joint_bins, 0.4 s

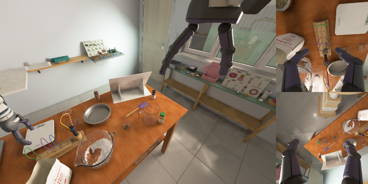R joints 166 -9 -142 74 -65 88 63, 335 -124 614, 0 0 -100, 0 100 0, 126, tips 0 -74 146, 0 74 147. L joints 111 67 -127 77 -73 14 -47, 358 557 236, 2 -4 -100, 83 56 -1, 75, tips 0 46 146, 0 -46 147. Torso joints 742. Base. Head 1 38. Camera 101 6 724, 79 2 -62, 3 -100 0

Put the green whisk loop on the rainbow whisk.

128 128 128 128 128 128 128 255 128 128 128 128 128 128 95 149 141 115 144 120 122 151 128 128 128 128 128 128 128 128 128 128 128 128
